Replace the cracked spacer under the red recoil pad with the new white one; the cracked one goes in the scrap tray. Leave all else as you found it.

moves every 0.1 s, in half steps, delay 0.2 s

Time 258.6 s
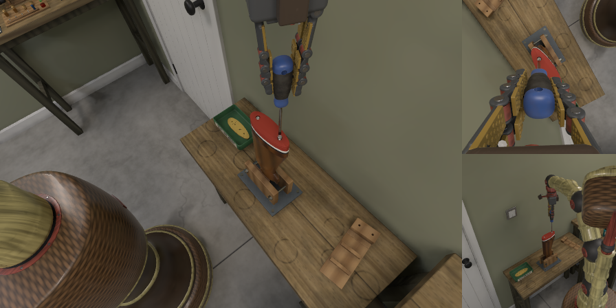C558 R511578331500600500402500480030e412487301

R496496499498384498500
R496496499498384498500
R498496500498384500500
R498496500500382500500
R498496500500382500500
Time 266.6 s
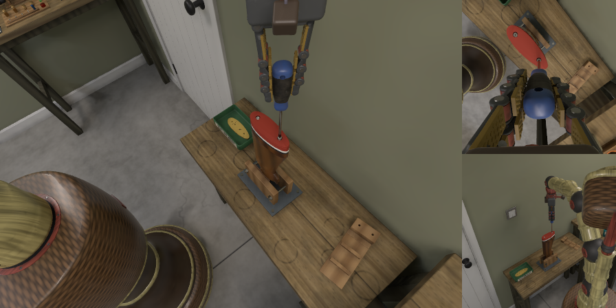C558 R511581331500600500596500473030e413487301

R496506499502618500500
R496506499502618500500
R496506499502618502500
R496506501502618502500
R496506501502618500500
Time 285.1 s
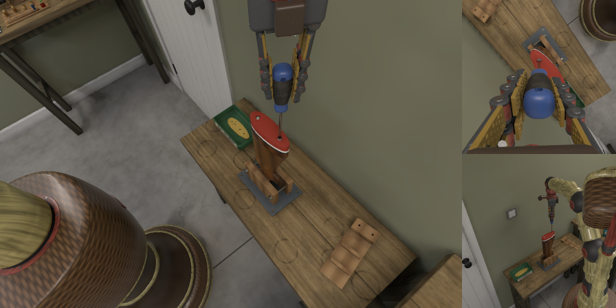C558 R511582331500600499400500509030e413488301

R496512499502552498500
R496512499502552500500
R498512500502554500500
R498512500502554500500
R496512501502554500500
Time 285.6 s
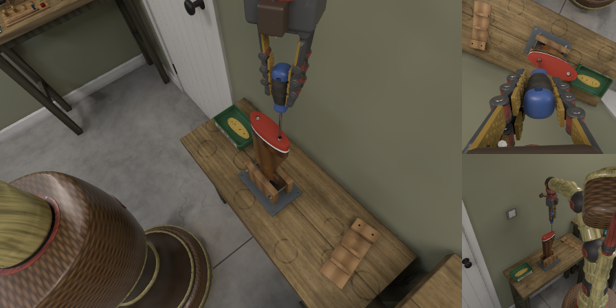C558 R511582331500600500413500549030e413488301

R496512499502554498500
R496512499502552498500
R496512499502550500500
R498512498502532500500
hold
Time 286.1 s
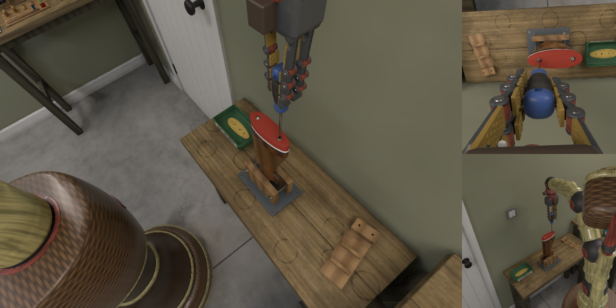C558 R511582331500600500449500586030e413488301

R498496498500496500500
hold
hold
hold
hold
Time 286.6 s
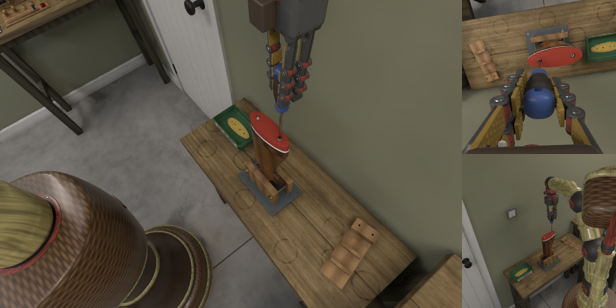C558 R511582331499600499450500587030e413488301

R494496499502500498500
R494496499
R494490499500500498500
R494482499
hold
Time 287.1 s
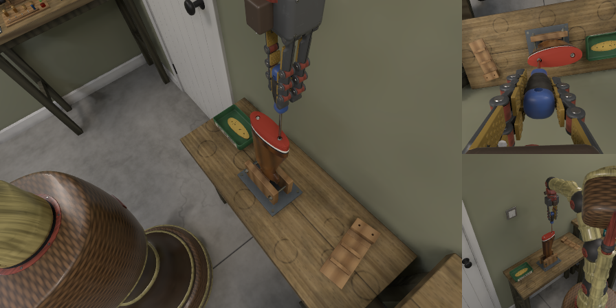C558 R511582330501600500450500587030e412487301

hold
hold
R498496500
hold
hold
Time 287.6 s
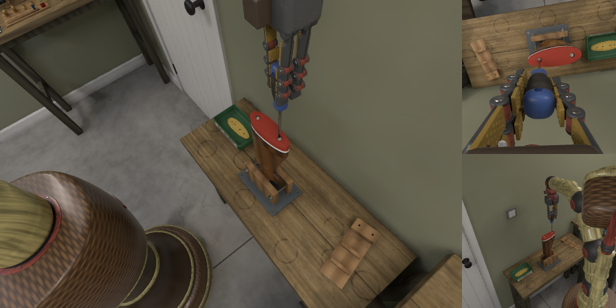C558 R510580330501600500450501587030e411487301

R496496499500456500500
R498494500500412500500
R498494500500394500500
R498496498498394500500
R496498499498394500500
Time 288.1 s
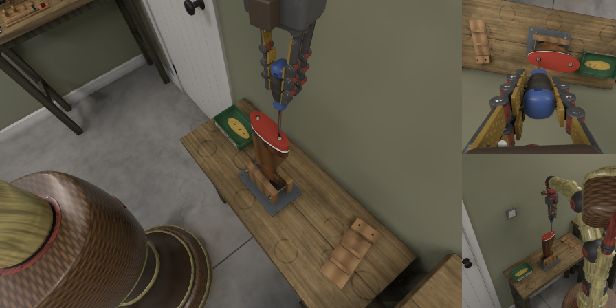C558 R511580331500600501420500560030e411487301

R496496501500394500500
R496494501500394498500
R498496498500400498500
R496502499500436500500
R498508498
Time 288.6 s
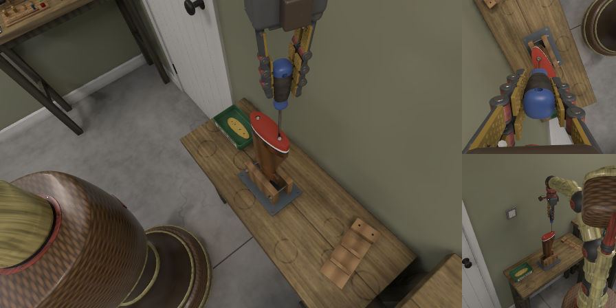C558 R511580331500600501405500467030e412487301

R498512498
R498512498
R494508501500500500500
hold
hold
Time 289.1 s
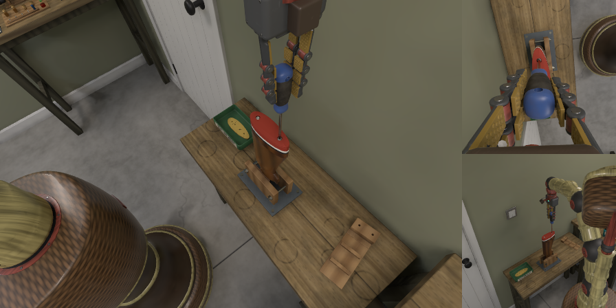C558 R511582330500600501413500450030e412487301

hold
R496508499500514502500
R496508499502526500500
R494508499502520500500
hold
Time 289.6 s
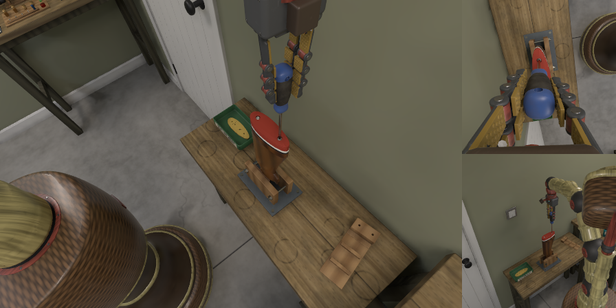C558 R511582331500600500411500455030e413488301

R496508501
hold
hold
hold
R494502499500494500500
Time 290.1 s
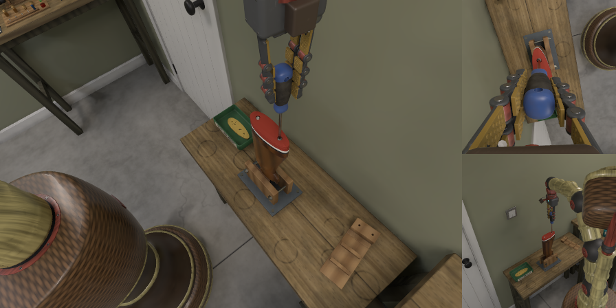C558 R511582330500600500409500459030e413488301

R494496499500486500500
R496488499500488500500
R496482499
R494482499502498500500
hold
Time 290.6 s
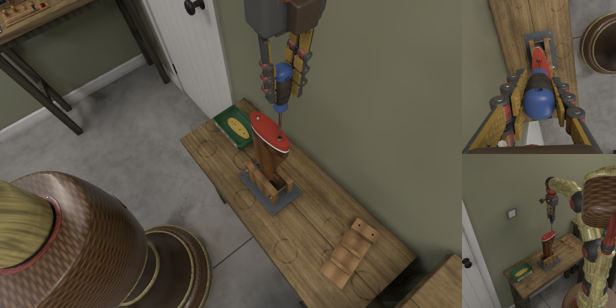C558 R511582331500600500412500453030e412487301

R496496499500500500500
hold
R498496500
R498488500500498500500
R501480496498494498500
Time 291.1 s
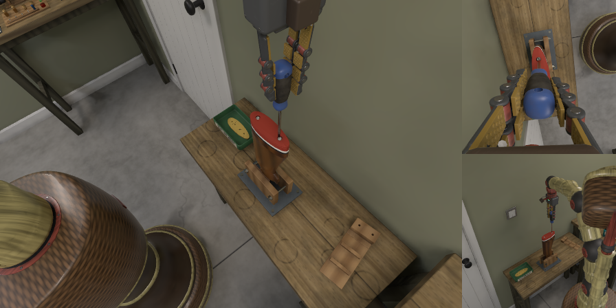C558 R511580331500600501412500452030e412487301

R514482489491482494500
R527492482485470489500
R544516477480454484500
R555540470477442478500
R555562470476438472500
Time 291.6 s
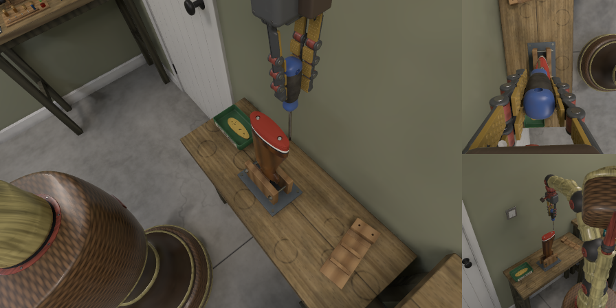C558 R516578328506600494421500438030e413487301

R551572471479436467500
R544578475483434465500
R540580478487432466500
R537586482492432469500
R532590485497432476500
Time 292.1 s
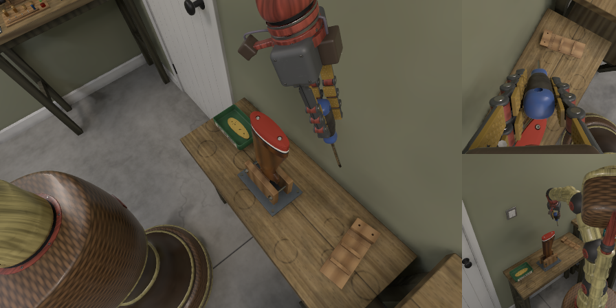C558 R530597321537592488469500405030e412489301

R522576489499444486500
R516556491500458492500
R511544494501466496500
R509544492500468498500
R509548492500466498500
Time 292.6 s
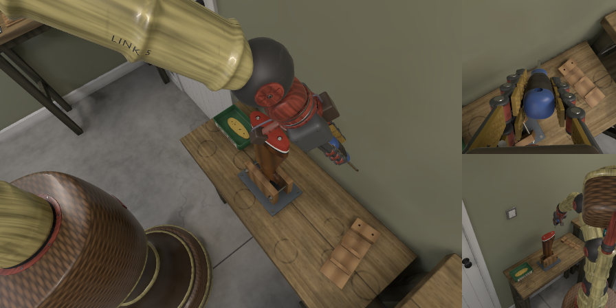C558 R538618318551585510519500402030e418494297

R509558492500460500500
R509564492500456498500
R509572494500456498500
R507588494500460498500
R505602495500466498500
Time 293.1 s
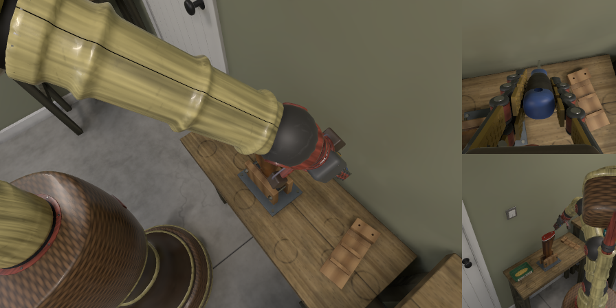C558 R541636316544585529555500416030e429509291

R503606495500480498500
R501598496500492500500
R497584496
R491570496498500500500
R484558489495500503500
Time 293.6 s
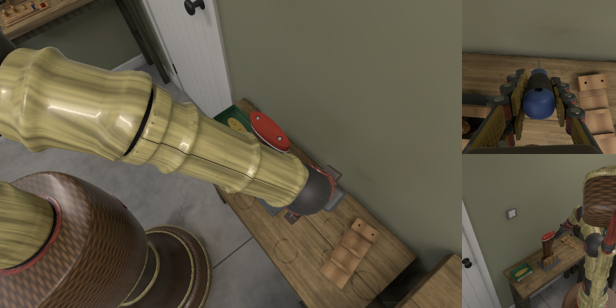C558 R543660315538585536568500427030e439526288

R476548482490500510500
R470542473485500515500
R465548470480500522500
R466556472478500525500
R468556474477500525500
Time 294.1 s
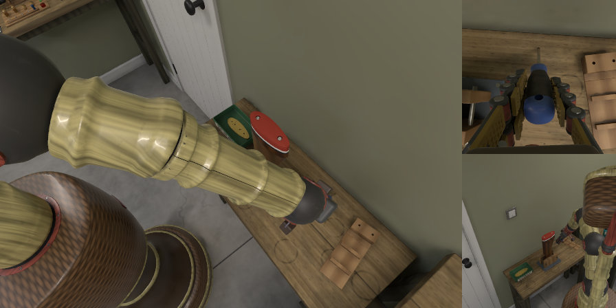C558 R538674310531590529568500427031e445533288

R469556476476502523500
R471554479478502523500
R476556484480500522500
R483552487480500520500
R488544490483500516500
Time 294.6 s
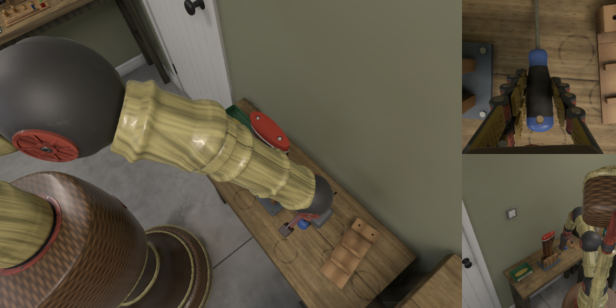C558 R531689305512599512568501426031e454539292

R491532494486500511500
R493520497491500508500
R494508499495500505500
Re495532505
R496498499498498502500
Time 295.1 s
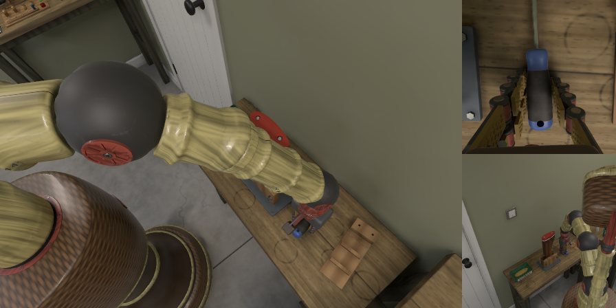C558 R530699303501600500567500426030e460549296

hold
hold
R498498500498500500516
Re496524501
R498496500
hold
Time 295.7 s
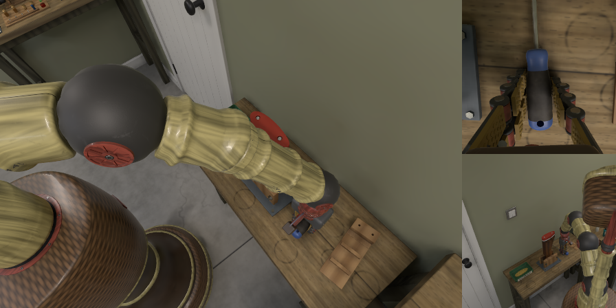C558 R529699303500600500568500427030e460550296

hold
hold
hold
hold
hold
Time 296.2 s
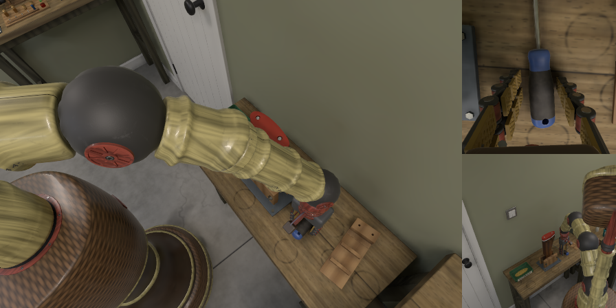C558 R529699303500600499568500427046e459551296

hold
hold
hold
R500496500
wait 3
R498486498
R498472498
R498452498
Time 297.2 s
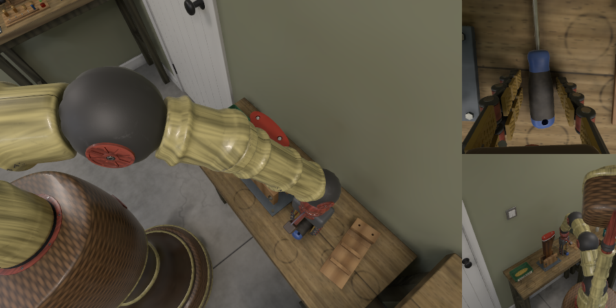C558 R530699303500600499568500427046e459551296

R495434497
R494418491
R493408483500500502514
R488404472500500502500
R489404466
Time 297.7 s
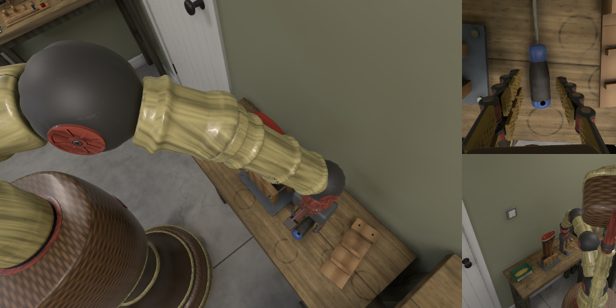C558 R529684301500600499568499427046e454537295

R486414462
R487426464
R488446472
R494462481
R496482491
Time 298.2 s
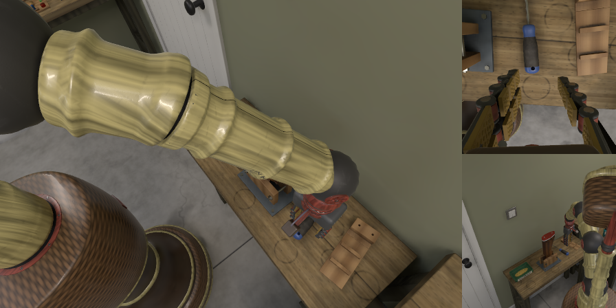C558 R527664293500600500568500427054e447524290

R497492496
hold
hold
hold
hold
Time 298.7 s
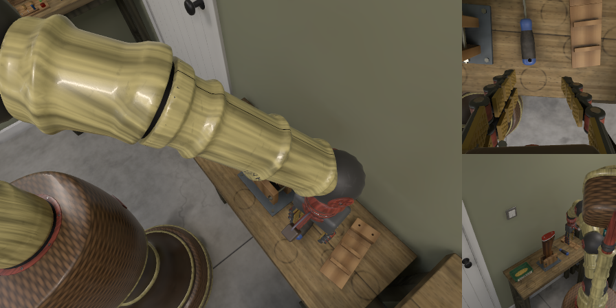C558 R526660291499600500568500427060e446522289

hold
hold
hold
hold
hold
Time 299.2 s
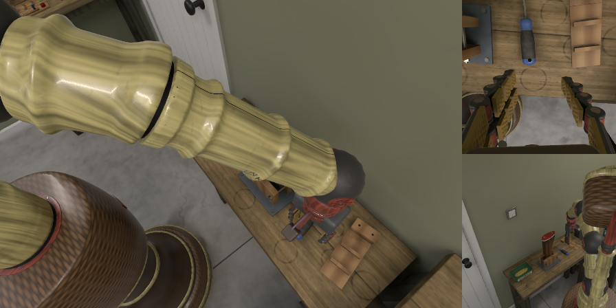C558 R526659291499600500568500427060e446522289

hold
hold
hold
hold
hold
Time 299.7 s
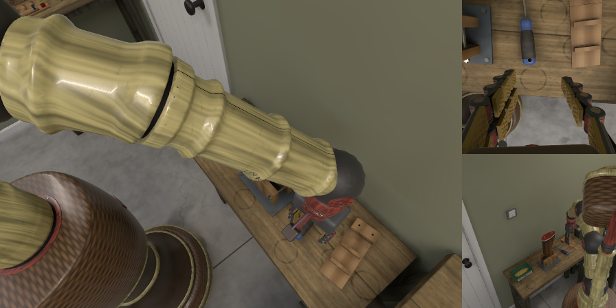C558 R526659291499600500568500427060e446522289

done
